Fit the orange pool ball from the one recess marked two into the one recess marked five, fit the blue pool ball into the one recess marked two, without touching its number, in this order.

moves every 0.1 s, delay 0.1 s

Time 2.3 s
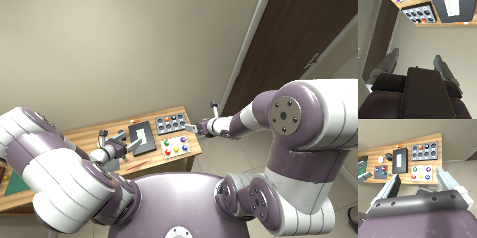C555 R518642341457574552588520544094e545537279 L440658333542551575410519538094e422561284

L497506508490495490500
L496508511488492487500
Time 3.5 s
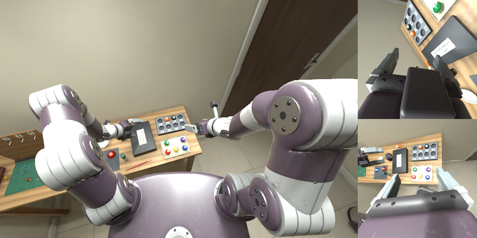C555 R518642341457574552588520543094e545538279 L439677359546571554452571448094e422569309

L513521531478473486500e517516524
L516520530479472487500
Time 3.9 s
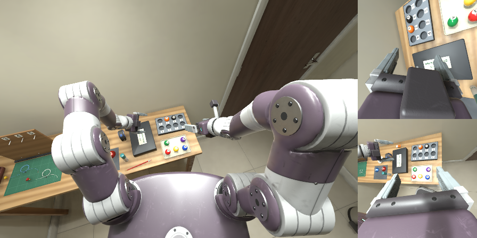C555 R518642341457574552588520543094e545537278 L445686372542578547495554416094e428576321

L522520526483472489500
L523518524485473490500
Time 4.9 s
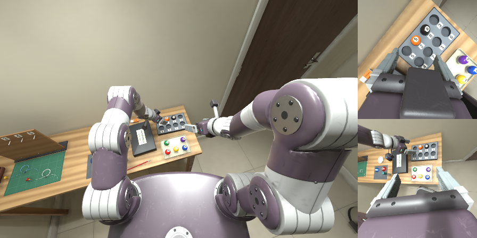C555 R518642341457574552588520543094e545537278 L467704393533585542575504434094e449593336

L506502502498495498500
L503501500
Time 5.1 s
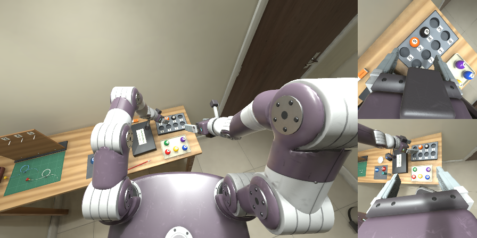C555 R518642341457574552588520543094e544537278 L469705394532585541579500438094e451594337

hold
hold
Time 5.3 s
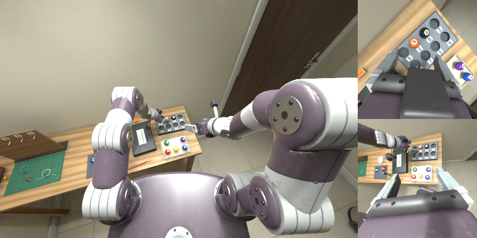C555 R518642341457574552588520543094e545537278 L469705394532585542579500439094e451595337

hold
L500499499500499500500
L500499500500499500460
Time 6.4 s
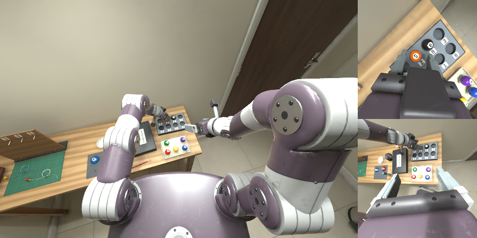C555 R518642340457574552588520543094e544537278 L475715406532585541580500440054e455610341

L500513500
L500510499
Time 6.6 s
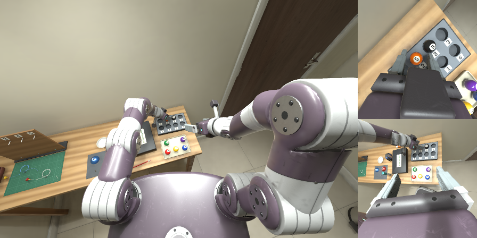C555 R518642340457574552588520543094e545537278 L475719407532585541580500439054e455615341

L500505500
hold
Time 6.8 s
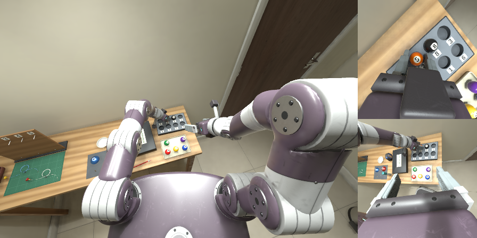C555 R518642340457574552588520543094e545537278 L475721407532585542580500439043e455617341

hold
L500499499500500500490
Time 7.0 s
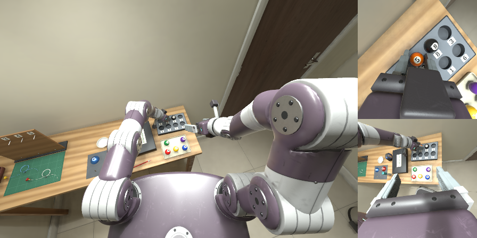C555 R518642341457574552588520543094e545537278 L475722407532585542580500439043e455618341

hold
hold
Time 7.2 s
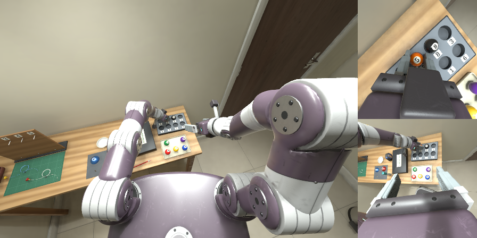C555 R518642341457574552588520543094e545537278 L475722408532585542580500440037e455618341

hold
L500499498500500500496
hold
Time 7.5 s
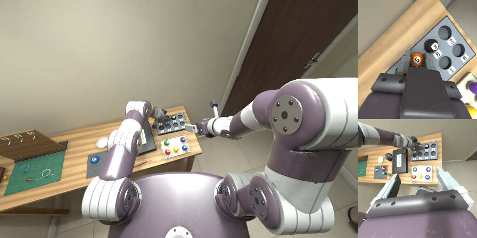C555 R518642341457574552588520543094e545537278 L475722408532585542580500439037e455618341

hold
hold
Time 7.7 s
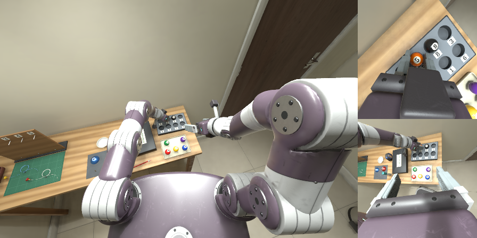C555 R518642341457574552588520543094e545537278 L475722407532585542580500439037e455618341

hold
hold
L500498498
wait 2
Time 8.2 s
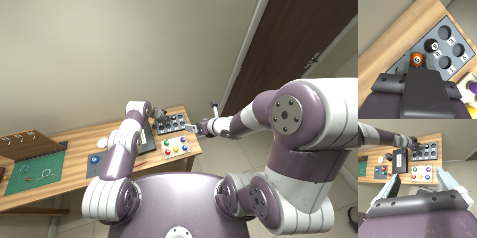C555 R518642341457574552588520543094e545537278 L475722407532585542580500440037e455618341

hold
L499492499
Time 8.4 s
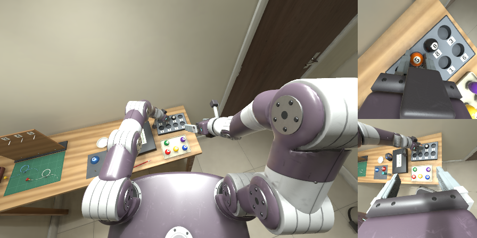C555 R518642341457574552588520543094e545537278 L475722407532585542580500439037e455618341

L499486499
L495481497500499500500
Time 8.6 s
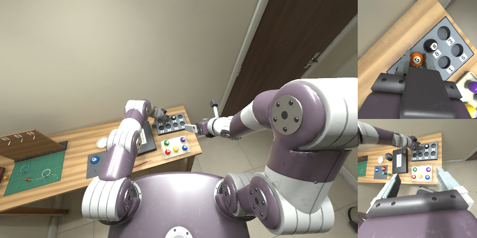C555 R518642340457574552588520543094e545537278 L475720407532585542580500440037e455616341

L488480495500497500500
L478485492500497500500
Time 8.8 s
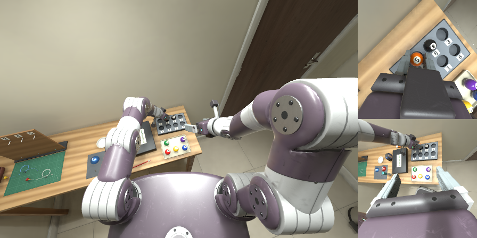C555 R518642340457574552588520544094e544537278 L472715407531585543581500441037e454610341

L470493490500497500500
L475499492
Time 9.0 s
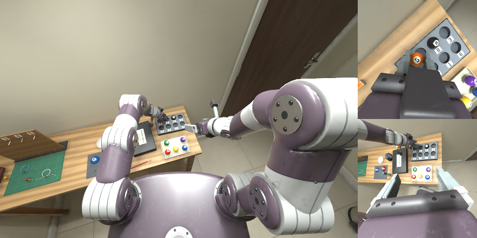C555 R518642341457574552588520544094e544537278 L468713405530585543582500442037e452608341

L484504494
L492504497
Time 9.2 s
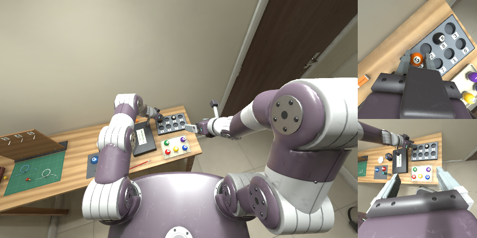C555 R518642341457574552588520544094e545537278 L463713404530585544582500443037e449607341

hold
L500499499
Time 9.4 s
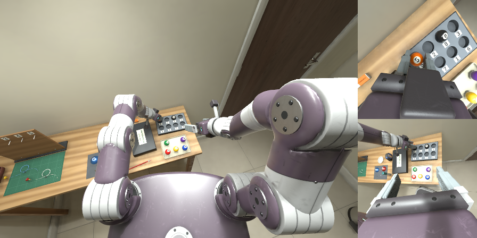C555 R518642341457574552588520543094e545537278 L462715404530585543582500443037e447608340

hold
hold
L500505499
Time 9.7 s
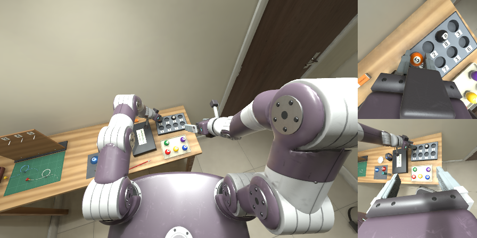C555 R518642341457574552588520543094e545537278 L462715404530585543582500443037e447608340

L500512499
L500513499
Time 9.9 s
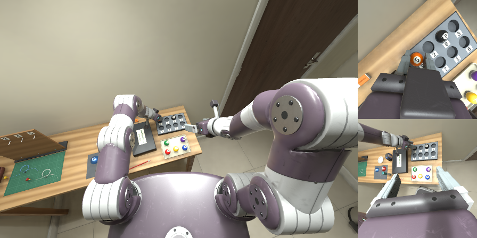C555 R518642341457574552588520543094e545537278 L462716404530585543582500443037e447609341

L500510499
L500508498
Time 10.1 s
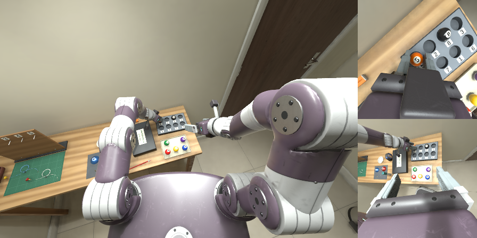C555 R518642341457574552588520543094e545537278 L462719404530585543582500443037e447612340

L500506499
L500504499
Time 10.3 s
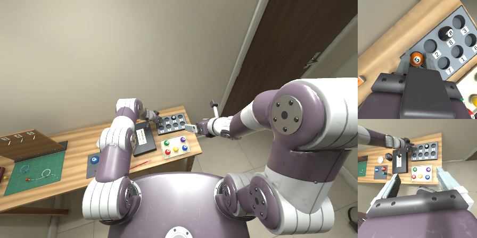C555 R518642340457574552588520543094e545537278 L462721403530585543582500443037e447614340

L500501499500500500510
L500500499500500500506
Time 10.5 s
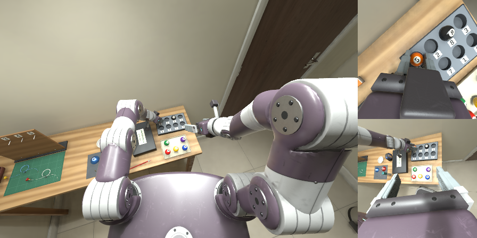C555 R518642341457574552588520543094e545537278 L462722404530585544582500443037e447615340

hold
hold
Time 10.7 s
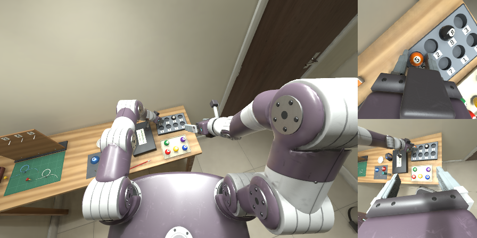C555 R518642341457574552588520543094e545537279 L462722404530585544582500443042e447615340

hold
hold
R499503499497504503460 L500490499
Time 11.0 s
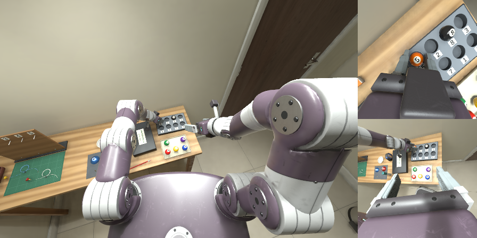C555 R518642341457574552588520543094e545537279 L462722404530585544582500443043e447615340

R499507499494510506460 L500481499500499500500
R498512499491516509464 L496474498500494500500
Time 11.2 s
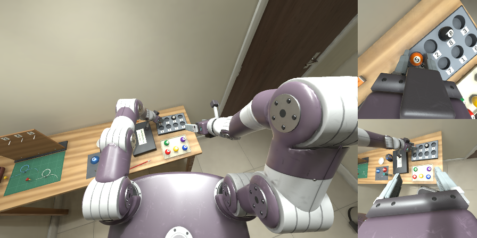C555 R518643341457574552589524539070e545537279 L462719404530585544583500444043e447614340

R497516498487521512500 L491471497500490500537
R497519498485525514500 L486474496500486500500
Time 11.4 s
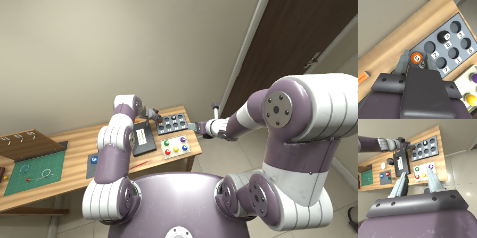C555 R517646341459575552591534524050e544538282 L460714403527585546586500449043e447608340

R497521498485528514500 L481478495500483500500
R497522499484529515500 L474479493499482500500
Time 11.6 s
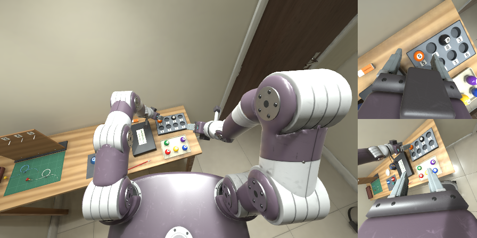C555 R517651341461577551589545500050e543540287 L457708403522585549591500459080e447602339

R497521499485529515500 L469479490499483500500
R497522499485530515500 L462477489500486500500
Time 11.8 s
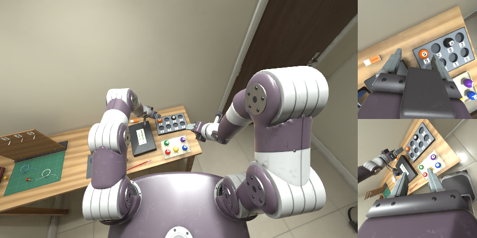C555 R516656340463579550581554475050e541543292 L451704401515585551596500471080e446597337

R497523498485531515500 L456476487500490500500
R496522498486530515500 L454478486500495500500
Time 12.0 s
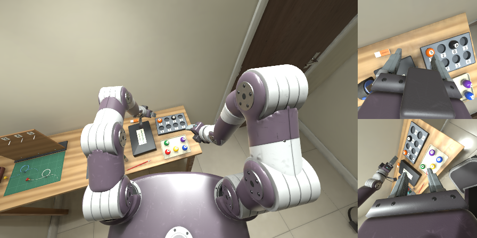C555 R515661340466580549565558451050e539545297 L442699399511585552598500481080e443592334

R496522499487530514500 L453480486
R497523498487531514500 L452481486
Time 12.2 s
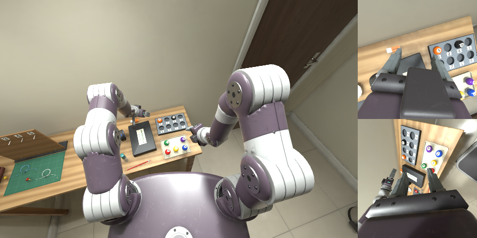C555 R515668340469582548540557428050e535551304 L430693395509584553599500483080e433584331

R497523499488531514500 L453482485
R497524498488532514500 L455483486
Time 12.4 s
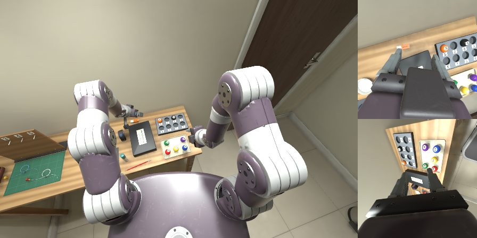C555 R514673340472583547515553416050e532555308 L419689392509585553599500483080e427581329

R497523498488532514500 L459486487
R498523499489532514500 L469490490
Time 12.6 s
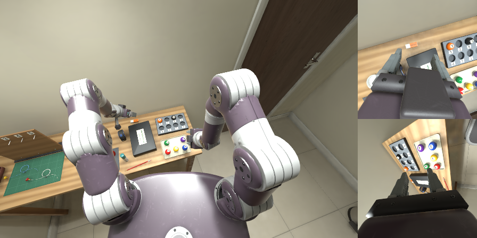C555 R513678340474585546488545411050e529560311 L410686389509585552599500483080e421578326

R498524499490532514500 L479493493
R498525499490532514500 L491496497
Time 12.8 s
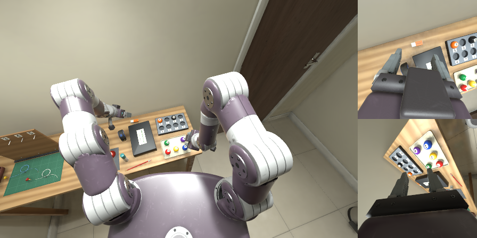C555 R513682340476586546468538413050e527562313 L406685388509585552599500483080e419578325

R498526499490533514500
R498526498491533513500 L501499499
